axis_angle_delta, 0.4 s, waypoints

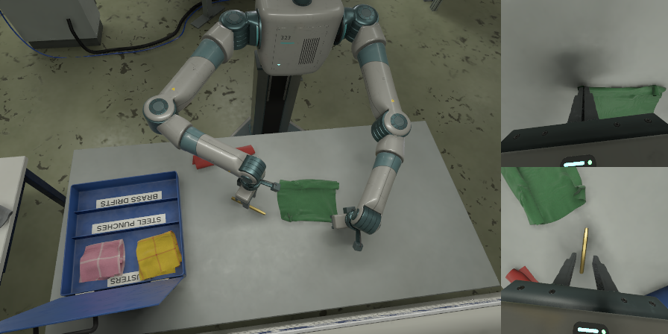R 625 -235 958, 0 1 -100, 82 -57 0, 40. L 721 98 902, -29 0 -96, 1 -100 0, 2. Base. Camera 1030 -316 2045, -45 8 -89, 11 99 4

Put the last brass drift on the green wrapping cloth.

right position: -0.1 0.1 -2.4; rotation: 0.06 0.04 1.00 1.1; gripper: 3.1
left position: 0.0 0.0 -0.1; rotation: -0.69 -0.16 0.71 0.1; gripper: 0.0
base: 0.0 0.0 0.0
